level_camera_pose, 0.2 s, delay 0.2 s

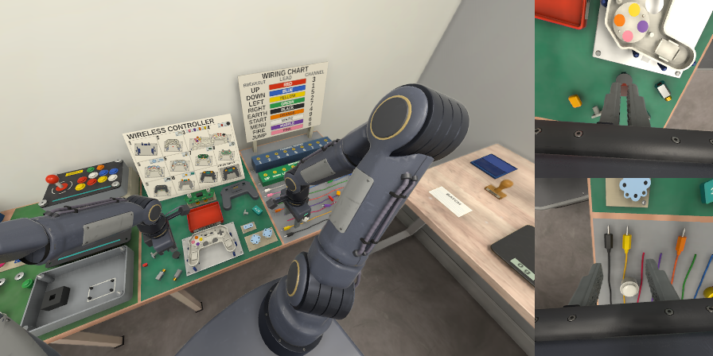R 90 646 377, 0 100 0, -49 -1 87, 51. L -316 656 275, 0 100 0, 52 0 -85, 8. Base. Camera 1528, 0 75 66, 100 0 0
R523662344500600500451499587051 L421664319500600500552500415008 B500500500

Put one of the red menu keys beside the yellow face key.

L439663331501600500540500409005
